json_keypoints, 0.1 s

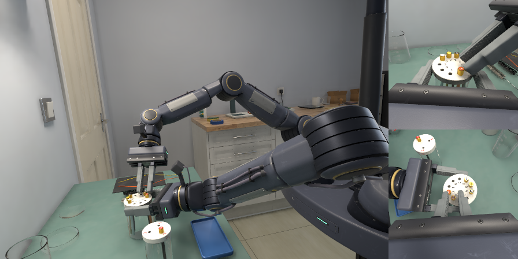R 672 -37 119, 19 64 -74, 96 -28 0, 18. L 696 -21 88, 89 -42 -16, -42 -91 0, 74. Camera 641 574 391, -19 -96 -19, -97 21 -8
{"right": {"points": [649.4, -113.8, 208.4, 653.8, -31.6, 119.0, 690.1, -42.0, 119.2]}, "left": {"points": [588.3, 29.3, 106.7, 675.7, -63.6, 87.4, 715.7, 21.9, 87.7]}}

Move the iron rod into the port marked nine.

{"right": {"points": [649.3, -114.2, 208.4, 662.2, -34.5, 119.1, 681.4, -40.0, 119.2]}, "left": {"points": [587.9, 29.5, 102.2, 677.0, -58.9, 81.3, 712.9, 17.7, 81.7]}}
